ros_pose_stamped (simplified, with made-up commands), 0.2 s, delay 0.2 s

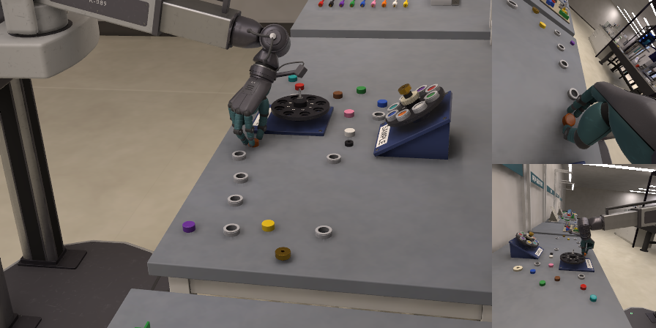R 618 -152 20, -1 0 -100, -49 -87 1, 23, tips 15 28 122, 24 65 123, 6 67 123, -8 31 78, -18 32 70. Base. Camera 1008 -1847 831, -21 87 -45, 98 20 -7
pose: {position: {x: 0.6176, y: -0.1521, z: 0.0205}, orientation: {x: 0.968, y: -0.253, z: -0.003, w: 0.002}}
gripper: {position: 0.0233}
thumb: {thumb_x: 0.0151, thumb_y: 0.0276, thumb_z: 0.1220}
index: {index_x: 0.0240, index_y: 0.0651, index_z: 0.1232}
middle: {middle_x: 0.0059, middle_y: 0.0668, middle_z: 0.1231}
ring: {ring_x: -0.0083, ring_y: 0.0311, ring_z: 0.0779}
little: {little_x: -0.0180, little_y: 0.0320, little_z: 0.0701}
base: {forward: 0.0000, left: 0.0000, turn_left: 0.000}

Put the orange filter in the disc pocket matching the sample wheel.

gripper: {position: 0.0175}
thumb: {thumb_x: 0.0151, thumb_y: 0.0302, thumb_z: 0.1220}
index: {index_x: 0.0237, index_y: 0.0630, index_z: 0.1227}
middle: {middle_x: 0.0059, middle_y: 0.0604, middle_z: 0.1231}
ring: {ring_x: -0.0083, ring_y: 0.0310, ring_z: 0.0774}
little: {little_x: -0.0175, little_y: 0.0322, little_z: 0.0706}
base: {forward: 0.0000, left: 0.0001, turn_left: 0.000}
